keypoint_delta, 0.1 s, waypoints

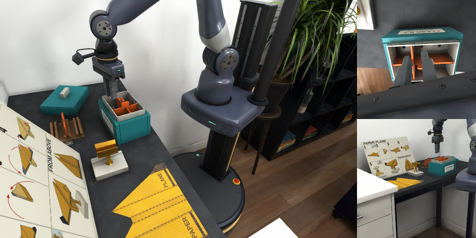R -204 372 633, 0 100 0, -75 0 66, 19. Base. Camera 541, 5 59 81, 100 -8 0

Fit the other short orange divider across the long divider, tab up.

R429514488510499516492499483 B500500500
